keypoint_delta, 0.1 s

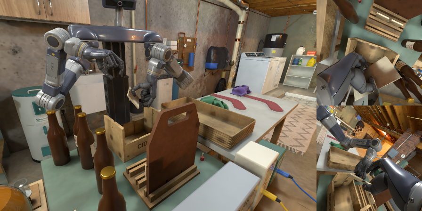R -178 121 668, 46 89 7, 88 -46 8, 30, tips 15 24 124, 24 69 125, 6 70 125, -10 40 66, -21 39 60. L -96 235 655, -84 52 -17, -52 -85 -4, 18, tips 17 -23 107, 17 -68 108, 6 -45 63, -10 -42 56, -22 -41 51. Base. Camera 463, 1 36 93, 100 -3 0

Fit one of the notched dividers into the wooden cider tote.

R516510513505499501510491510t500500500i500500500m500499500r500500501l501500500 L502499504503498490484473491t500496498i501506498m500500500r500500500l500500500 B500500500
